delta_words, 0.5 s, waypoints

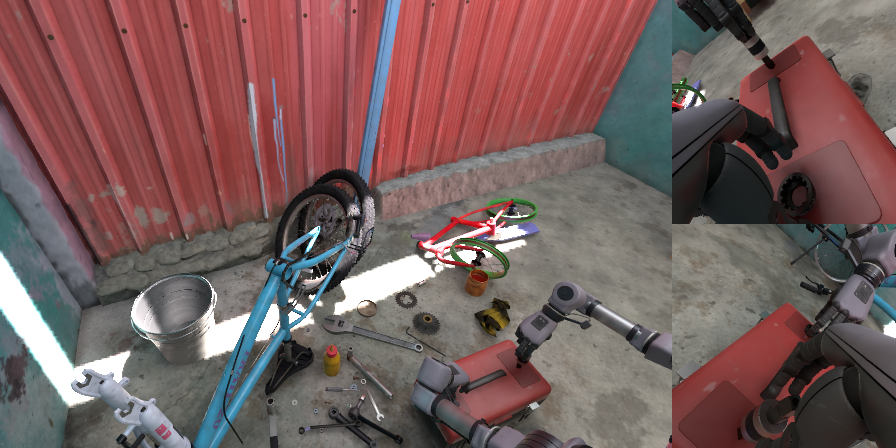R 633 1056 655, 0 100 0, -85 0 -53, 51, tips 15 14 125, 23 80 126, 5 80 125, -11 40 66, -27 37 59. L 372 1122 548, 1 100 -1, -85 0 -53, 57, tips 15 -11 124, 24 -83 125, 5 -83 125, -11 -40 66, -27 -38 60. Base. Camera 1335, 1 64 77, 100 -1 0

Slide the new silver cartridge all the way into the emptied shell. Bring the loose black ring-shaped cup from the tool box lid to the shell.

R down 16 away 1 tipaway 0 close 1t500500500i500500500m500500500r500500500l500500501 L left 1 down 12 away 1 tipaway 1 open 1t501500500i500500500m500500500r500500500l500500500 B500500500
